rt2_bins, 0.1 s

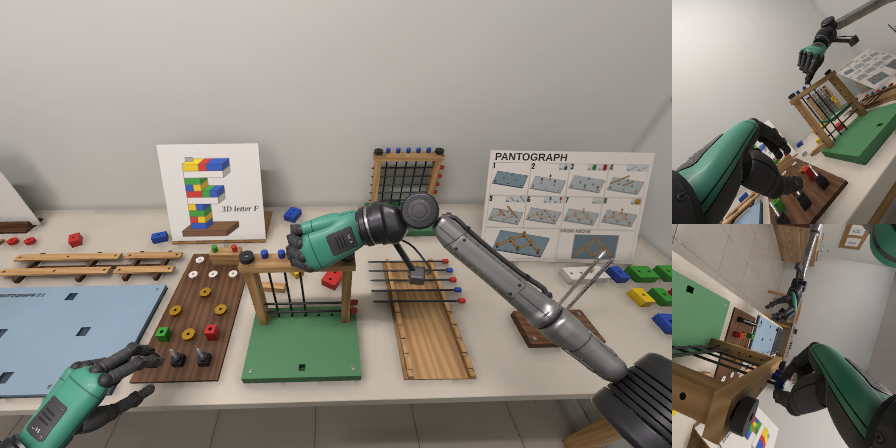R 480 69 1002, 62 61 -50, -70 71 -1, 1, tips 16 36 124, 16 58 125, 7 45 63, -10 43 56, -22 42 51. L 320 305 873, 67 -34 -66, -58 31 -75, 36, tips 19 -16 126, 21 -67 126, 4 -67 125, -9 -33 68, -20 -33 62. Base. Head 0 35. Camera 123 0 1354, 77 0 -64, 0 -100 0

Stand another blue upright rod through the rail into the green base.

0 128 128 128 128 128 128 255 128 128 128 128 128 128 128 128 128 128 128 128 128 128 128 128 128 128 128 128 128 160 128 128 128 128 128 128 128 128 128 128 128 128 128 128 128 128 128 128 128 128
